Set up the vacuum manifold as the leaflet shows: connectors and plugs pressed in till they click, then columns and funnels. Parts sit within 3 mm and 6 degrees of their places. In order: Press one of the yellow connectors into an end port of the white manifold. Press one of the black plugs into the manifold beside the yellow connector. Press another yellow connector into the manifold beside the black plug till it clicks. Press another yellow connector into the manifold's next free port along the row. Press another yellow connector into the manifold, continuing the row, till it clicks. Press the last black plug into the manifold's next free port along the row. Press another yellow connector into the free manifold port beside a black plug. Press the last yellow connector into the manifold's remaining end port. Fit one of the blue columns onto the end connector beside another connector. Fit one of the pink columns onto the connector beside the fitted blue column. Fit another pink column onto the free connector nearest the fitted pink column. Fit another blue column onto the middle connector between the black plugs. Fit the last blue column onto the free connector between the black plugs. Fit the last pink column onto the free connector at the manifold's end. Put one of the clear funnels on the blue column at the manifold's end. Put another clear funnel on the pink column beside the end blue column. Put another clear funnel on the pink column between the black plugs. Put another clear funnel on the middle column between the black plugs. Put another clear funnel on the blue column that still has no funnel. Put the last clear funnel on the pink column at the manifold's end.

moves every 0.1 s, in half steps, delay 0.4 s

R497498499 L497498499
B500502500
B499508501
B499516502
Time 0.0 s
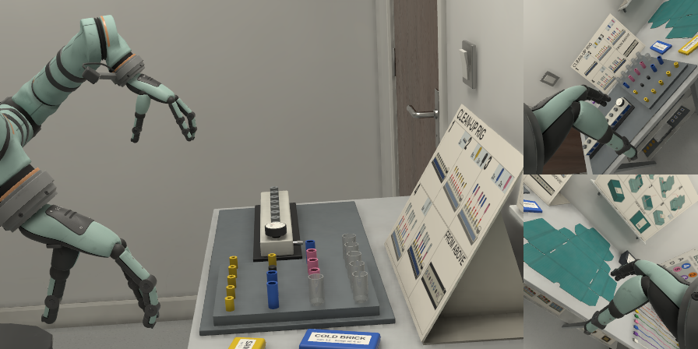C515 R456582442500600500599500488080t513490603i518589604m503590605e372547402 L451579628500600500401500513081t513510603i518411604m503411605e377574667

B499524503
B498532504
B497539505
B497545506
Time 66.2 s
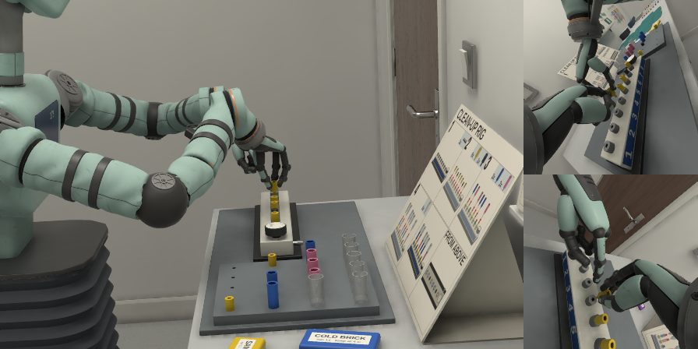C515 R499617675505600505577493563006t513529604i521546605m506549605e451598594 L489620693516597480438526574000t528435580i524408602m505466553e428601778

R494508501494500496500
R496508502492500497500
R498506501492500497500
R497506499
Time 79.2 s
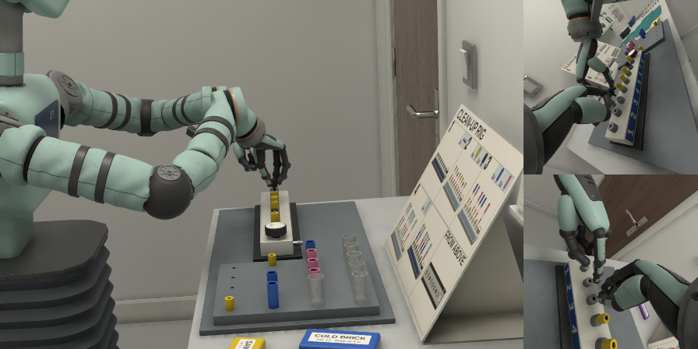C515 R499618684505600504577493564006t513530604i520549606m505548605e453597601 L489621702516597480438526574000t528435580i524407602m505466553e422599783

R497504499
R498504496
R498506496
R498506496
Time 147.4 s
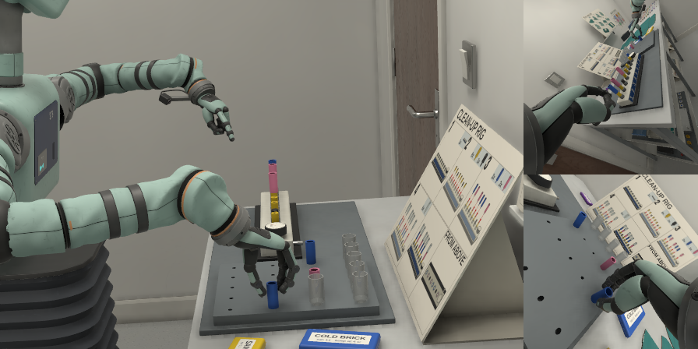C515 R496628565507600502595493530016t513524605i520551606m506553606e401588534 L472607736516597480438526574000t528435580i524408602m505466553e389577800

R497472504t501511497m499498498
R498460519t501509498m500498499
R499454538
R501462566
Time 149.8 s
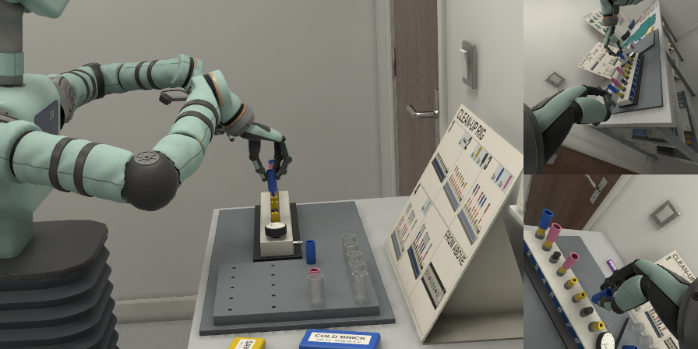C515 R499606658506600502595493530009t513525605i521547606m505548605e452585583 L472607737516597480438526574000t528435580i524408602m505466553e389577800

R497504504
hold
hold
hold
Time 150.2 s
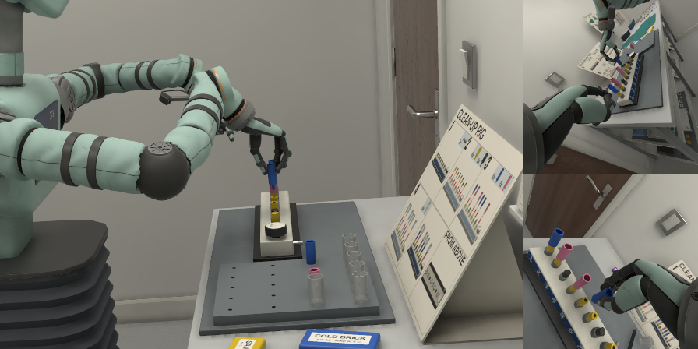C515 R499607666507600502595493530009t513525605i521547606m505548605e454585589 L472607737516597480438526574000t528435580i524408602m505466553e389577800

R499498498
hold
hold
hold
hold
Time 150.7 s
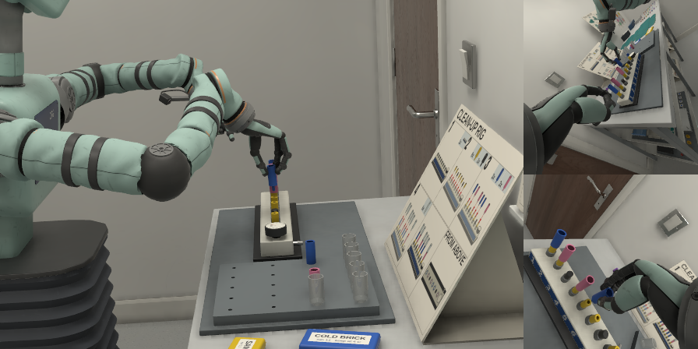C515 R499608667507600502595493530009t513525605i521547606m505548605e454586589 L472607737516597480438526574000t528435580i524408602m505466553e389577800

hold
R496502497
R495508498
R496508497
R497506499
R497506499
R499506498
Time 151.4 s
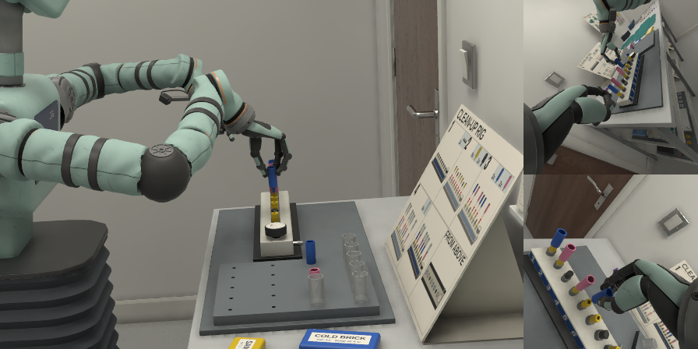C515 R499609667507600502595493530009t513525605i521547606m505548605e454586589 L472607737516597480438526574000t528435580i524408602m505466553e389577800

R499508498t503510498
R499510498
R497510499
R497508499
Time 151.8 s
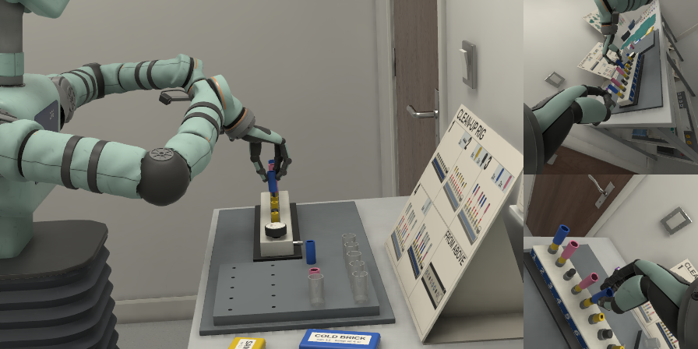C515 R499611667507600502595493530009t513525605i521547606m505548605e454587589 L472607737516597480438526574000t528435580i524408602m505466553e389577800

hold
hold
R499500498
hold
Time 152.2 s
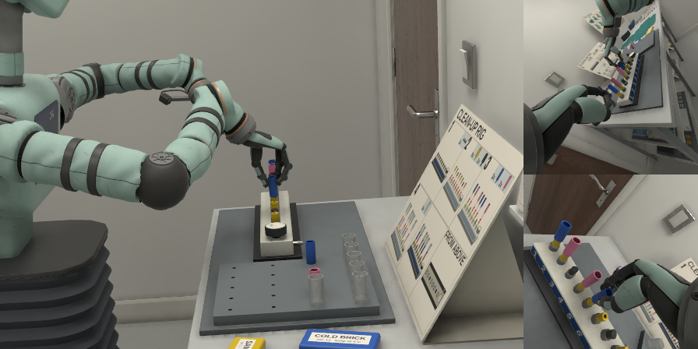C515 R499614667507600502595493530009t514525605i521547606m505548605e453589589 L472607737516597480438526574000t528435580i524408602m505466553e389577800

hold
hold
R498496496t501505499i499497499m500499500
Rt499500500i500499500m500499500
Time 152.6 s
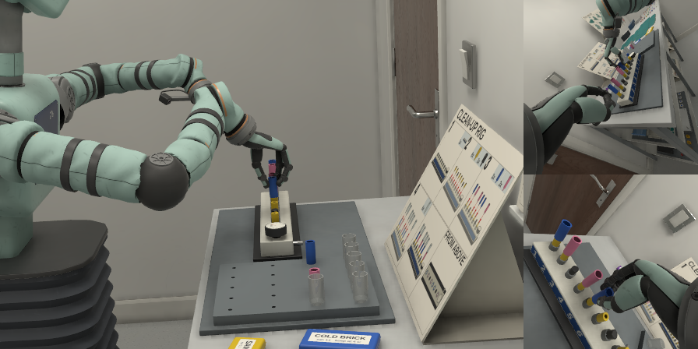C515 R499614667507600502595493530009t514525605i521547606m505548605e453589589 L472607737516597480438526574000t528435580i524408602m505466553e389577800

R498496496t500499500i500501500m500501500
Rt500498500i500502500m500502500
Rt501498500i500502500m500503500
Rt501498500i500503500m500503500
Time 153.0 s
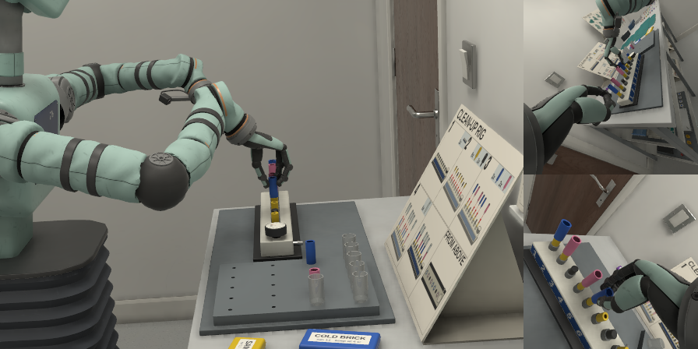C515 R499614667507600502595493530010t513525605i521547606m505549605e453589589 L472607737516597480438526574000t528435580i524408602m505466553e389577800

Rt500493500i499511500m500508500
R499492498t499490499i499515499m500513500
R499482498t499493499i499512499
R497472495
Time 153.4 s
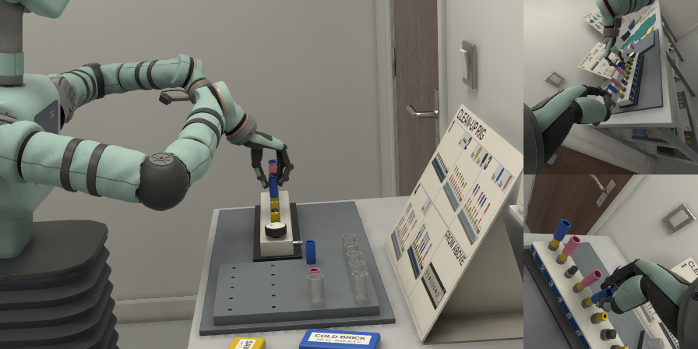C515 R499614667507600502595493530015t513523605i521550606m505551605e453589589 L472607737516597480438526574000t528435580i524408602m505466553e389577800

R501466475
R510468451
R517486425
R520504404
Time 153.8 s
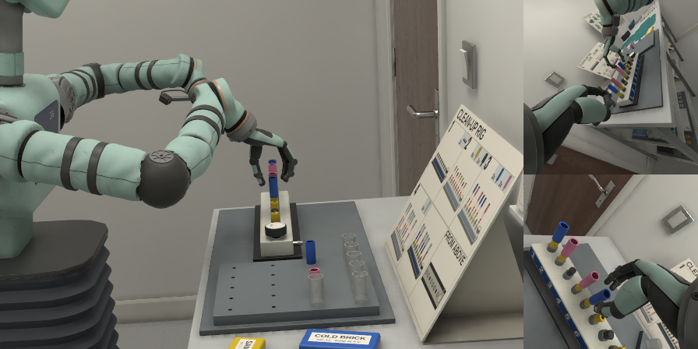C515 R499611666507600502595493530036t513514604i520564605m505563605e453587588 L472607737516597480438526574000t528435580i524408602m505466553e389577800

R523514396
R523516396
R522516398e460518441
R523516400e460520449
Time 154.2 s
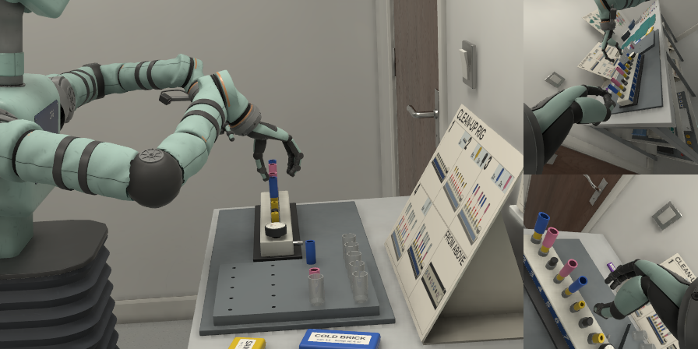C515 R502608654507600502595493530037t513514604i520564605m505564605e451586581 L472607737516597480438526574000t528435580i524408602m505466553e389577800

R523516405e463510456
R519514411e468504462
R515514426
R511518446
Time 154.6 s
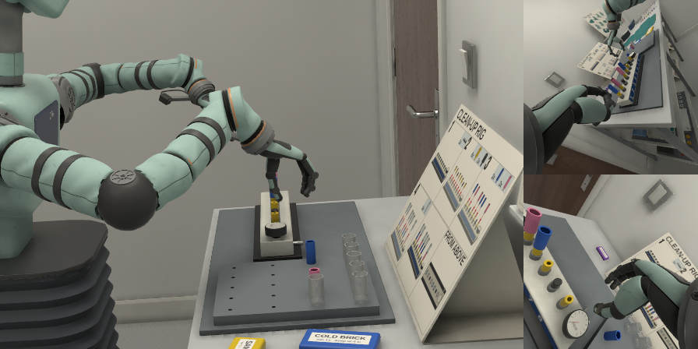C515 R508612631507600502595493530037t513514604i520564605m505564605e443589565 L472607737516597480438526574000t528435580i524408602m505466553e389577800

R506520466
R502520481
R500514491
R499506498
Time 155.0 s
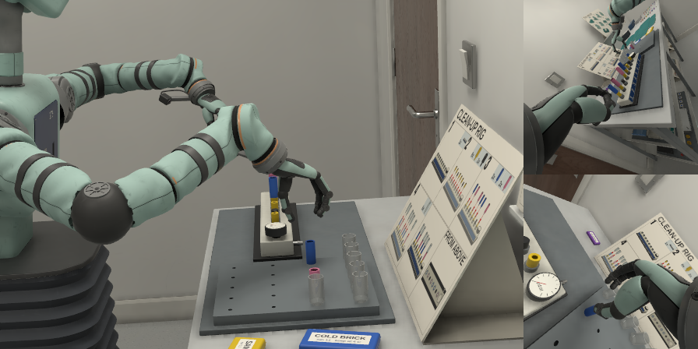C515 R512616613507600502595493530037t513514604i520564605m505564605e435591556 L472607736516597480438526574000t528435580i524408602m505466553e389577800

hold
R497498499
hold
hold
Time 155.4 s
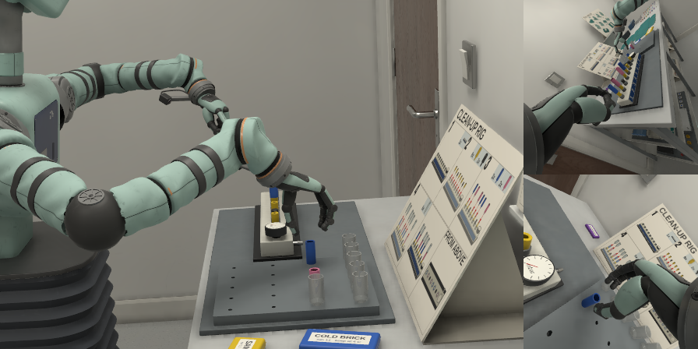C515 R513620609507600502595493530037t513514604i520564605m505564605e433593555 L472607737516597480438526574000t528435580i524408602m505466553e389577800

R497510499t500503500i500498500m500497500
R497522499t500505500i500495500m500495500
R497524499t500505500
R497522499t500504500i500496500m501495500
R497518499t500504500i500496500m501495500
R497514499i500496500m500495500
